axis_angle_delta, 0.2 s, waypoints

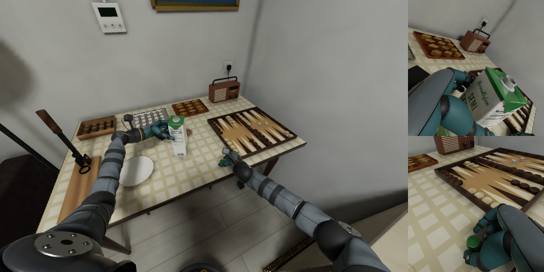R 565 96 14, 15 61 -78, 97 -23 1, 21, tips 16 22 124, 16 72 125, 6 43 75, -10 40 66, -21 39 59. L 543 344 159, 33 -89 -31, -94 -35 0, 90, tips 15 6 124, 21 -99 125, 4 -100 125, -12 -100 122, -28 -100 105. Camera 133 33 581, 69 27 -68, 36 -93 0

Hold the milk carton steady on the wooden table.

right position: 0.0 -0.1 -0.2; rotation: 0.31 0.29 0.91 0.7; gripper: 1.6; thumb: -0.1 0.4 0.0; index: -0.1 -0.3 0.0; middle: 0.0 0.0 0.0; ring: 0.0 -0.1 0.1; little: 0.0 0.0 0.0
left position: 0.3 -1.1 -0.2; rotation: -0.08 -0.08 -0.99 0.5; gripper: 8.1; thumb: 0.0 -0.5 0.0; index: 0.0 0.5 0.0; middle: 0.0 0.4 0.0; ring: 0.0 0.4 0.0; little: 0.0 0.3 0.2
